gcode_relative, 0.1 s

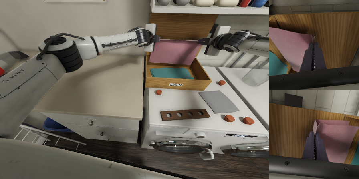R 835 -294 244, 93 10 -35, -34 -3 -94, 3. L 810 -21 247, 88 -35 -31, 35 3 94, 3. Base. Camera 147 14 482, 64 12 -76, 18 -98 0

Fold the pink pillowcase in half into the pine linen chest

T1 G91 G1 X0.0 Y-0.1 Z-8.4 A-0.1 B0.8 C0.1 S6.1
T2 G91 G1 X-0.4 Y0.1 Z-7.8 A-0.1 B1.1 C-0.1 S5.9
